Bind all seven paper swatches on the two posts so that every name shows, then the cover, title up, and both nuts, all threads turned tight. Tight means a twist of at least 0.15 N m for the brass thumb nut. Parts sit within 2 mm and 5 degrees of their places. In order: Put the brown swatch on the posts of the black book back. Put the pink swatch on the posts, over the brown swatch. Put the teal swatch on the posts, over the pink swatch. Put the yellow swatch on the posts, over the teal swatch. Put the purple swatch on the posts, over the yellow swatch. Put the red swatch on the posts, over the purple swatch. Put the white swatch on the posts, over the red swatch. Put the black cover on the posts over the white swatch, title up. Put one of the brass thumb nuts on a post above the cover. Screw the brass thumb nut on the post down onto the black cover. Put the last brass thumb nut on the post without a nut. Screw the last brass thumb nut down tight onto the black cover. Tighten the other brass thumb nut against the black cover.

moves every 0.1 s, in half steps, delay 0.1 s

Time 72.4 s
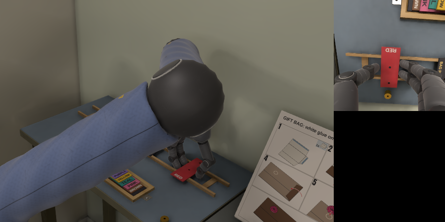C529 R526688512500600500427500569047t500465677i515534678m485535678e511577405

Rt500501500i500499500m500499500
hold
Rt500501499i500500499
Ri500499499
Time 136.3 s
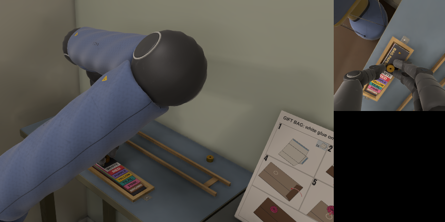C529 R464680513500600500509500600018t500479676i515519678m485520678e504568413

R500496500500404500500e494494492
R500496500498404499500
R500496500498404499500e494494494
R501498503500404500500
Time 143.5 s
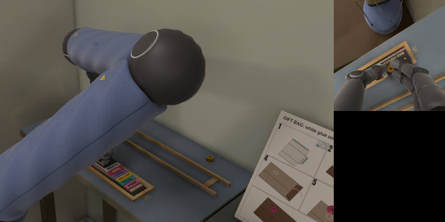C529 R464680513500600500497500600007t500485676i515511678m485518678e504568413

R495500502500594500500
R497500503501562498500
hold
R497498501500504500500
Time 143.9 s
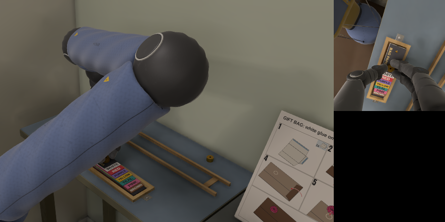C529 R464680513500600500550500587007t500485676i515511678m485518678e505569414

hold
Rt500503499i500499500
Rt500501500m500499500
Rt500499500i500501500m500501500
Rt500498500i500502500m500502500
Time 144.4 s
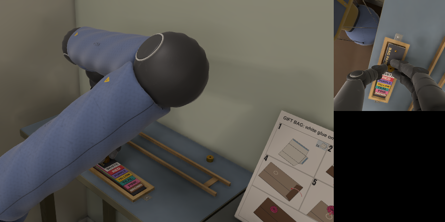C529 R464680513500600500550500587010t500483676i515512678m485519678e505569414

Rt500497500i500504500m500504500
Rt500497500
Ri500503500m500502500
Rm500498500
R498498499500496500500t500499500i500504500
R498498499500464500500t500499500i500504500e497498490
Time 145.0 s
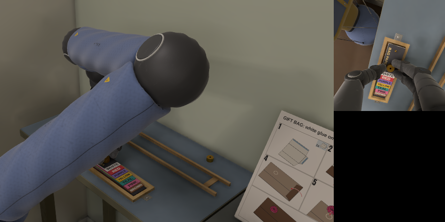C529 R464680513500600500550500587015t500480676i515515678m485521678e505569414

R498498499500428500500
R498496499500408500500t500499500e494494492
R500496500498404499500
R500496500498404499500e494492494
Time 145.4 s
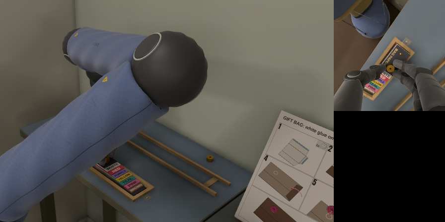C529 R464680513500600500500500600017t500479677i515519678m485520678e504567413

R500496500500404500500
R501494498500404500500e493494489
R502496501498402499500
R499498502498404499500e494494498
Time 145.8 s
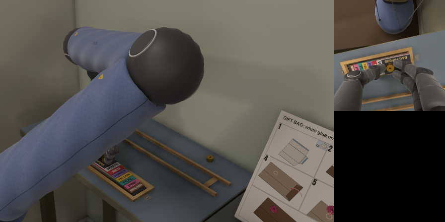C529 R465680512500600500435500576018t500479677i515519678m485520678e502566412

R499498502500404500500
R499498502500404500500e494494494
R501498503498404499500
R499498504498404499500e494492500
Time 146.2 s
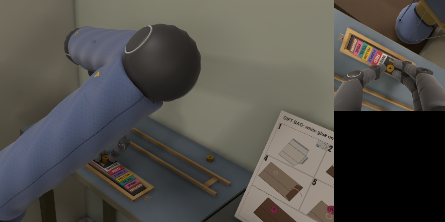C529 R466680513500600500401500514018t500479677i515519678m485520678e501564412

R499498504500404500500
R499498504500402500500e493494496
R497498503498404499500
R497498503498404499500e491492501
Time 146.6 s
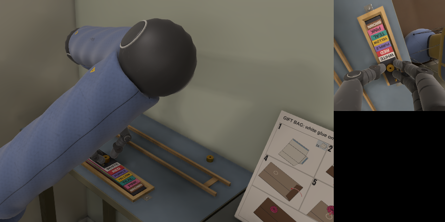C529 R466680513500600500415500447018t500479677i515519678m485520678e499562412

R497498503500404500500
R497498503500404500500e493492496
R495498502500402500500
R494498504498404499500e494490500
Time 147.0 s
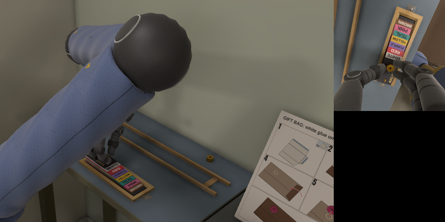C529 R466680514500600500470500405018t500479677i515519678m485520678e497560412

R495498502498404499500
R495498502500402500500e491492497
R494498500500400500500
R494496500500398500500e491492495
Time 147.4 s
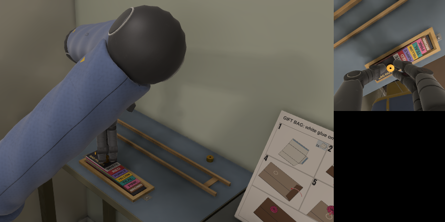C529 R465680515500600500540500409018t500479677i515519678m485520678e494558413

R494498500500400500500
R496498501500400500500e491492497
R496498501498400499500
R494498498498400499500e491492497
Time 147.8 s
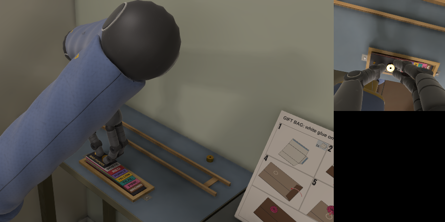C529 R465680514500600500592500460018t500479677i515519678m485520678e492556413

R494500498500402500500
R496500499500404500500e492496493
R497500497498404499500
R497498497498416499500e492494497
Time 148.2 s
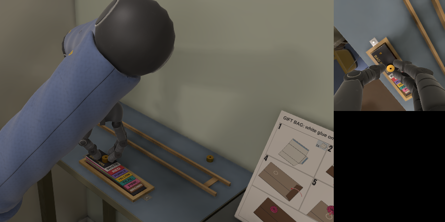C529 R464680514500600500595500530018t500479677i515519678m485520678e490554412

R496498499500450500500
R497498501
hold
R497498501
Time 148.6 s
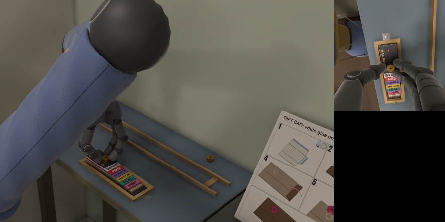C529 R464680514500600500581500558018t500479677i515519678m485520678e489554412

Rt500505500i500496500m500495500
hold
Rt500505500i500496500m500495500
Rt500500499i500496500m500501500
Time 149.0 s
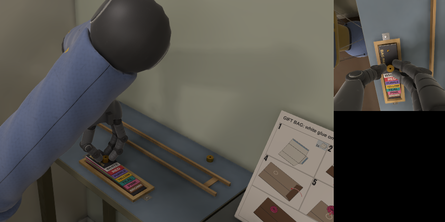C529 R464680514500600500582500558011t500482677i515516678m485517679e489554412

Rt500499500i500496501
Ri500496500
Ri500495500
Ri500499500m500499500
Rt500504499i500497499m500497499
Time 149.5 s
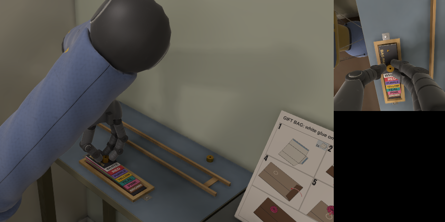C529 R464680514500600500582500558011t500481677i515512679m485518678e489554412

Ri500498499
R497498501500512500500i500497499m500497499
R497498501500548500500m500497499
R497498503500580500500t500503499i500497499m500496499e509508503
R499498504500594500500t500504499
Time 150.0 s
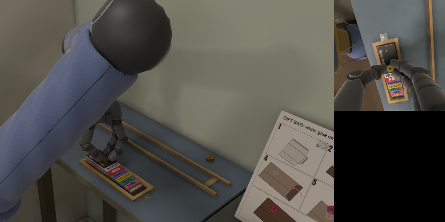C529 R464680514500600500593500537009t500483677i515511678m485518678e491554412

R499498504500594500500i500497499m500495499e512510502
R499500504500596500500t500505498i500496498
R499500504501596498500e512510502
R499500502501598498500m500494498
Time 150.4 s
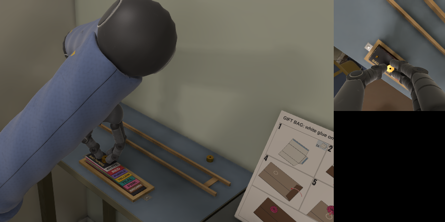C529 R464680514500600500595500469008t500484676i515510678m485517678e493556413

R499498502503598499500i500497499e513512498
R501500503502600501500
R501500503502602501500e513514498
R500500500500602500500
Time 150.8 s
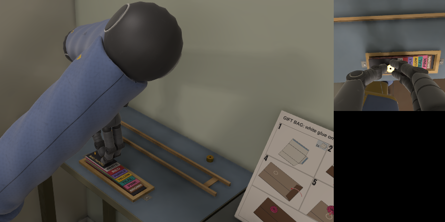C529 R465680514500600500550500413007t500484676i515510678m485517678e495559413

R500498500501600498500e510512497
R500498500501600498500
R500498500500598500500e512512496
R500500500502598501500
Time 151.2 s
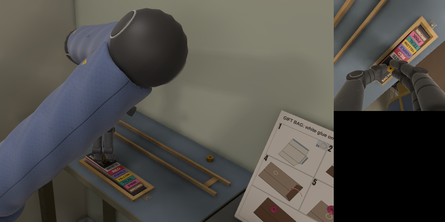C529 R466680514500600500478500402007t500484676i515510678m485517678e497561413

R499500497503596499500e513510494
R497500497501596498500
R496498499500596500500e511510498
R498498499500598500500
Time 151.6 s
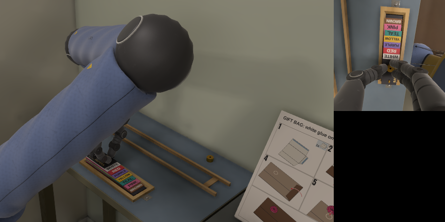C529 R466680514500600500420500440007t500484676i515509678m485517678e499562412

R498498499500598500500e510512495
R496500499501596498500
R496500499501596498500e512512496
R496498499502596501500
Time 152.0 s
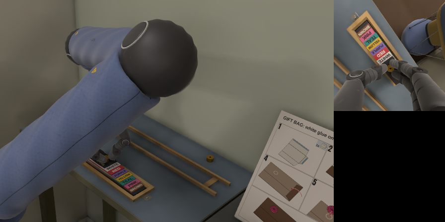C529 R466680513500600500400500507007t500484676i515509677m485517678e501564412

R496498499502596501500e510510495
R496500499500598500500
R494498500501596498500e506508500
R494500500501598498500
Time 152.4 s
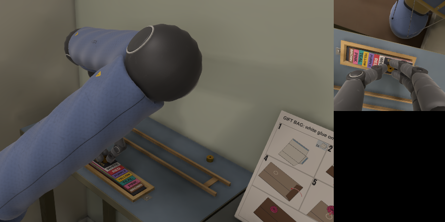C529 R465680513500600500429500570006t500484676i515509677m485517678e503566412

R494498500502596501500e507510498
R496500501502596501500
R496500501500596500500e508510501
R495500502500596500500
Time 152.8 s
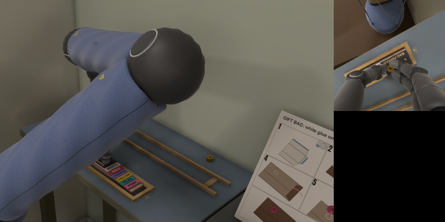C529 R465680513500600500491500600006t500484676i515509677m485517678e504568413

R495498502500596500500e508510503
R495498502500574500500
R496500501500538500500
R497500501
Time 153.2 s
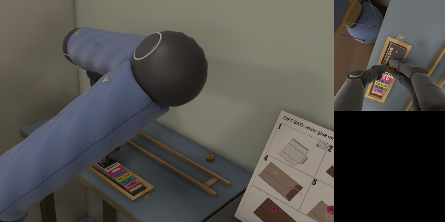C529 R464680513500600500549500587006t500484676i515509677m485516678e505569414

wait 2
Rt500502499i500499500m500497499
Rt500501500i500501500m500500501
Rt500498500i500502500m500502500
Rt500497500i500503500m500503500
Rt500496500i500504500m500504499
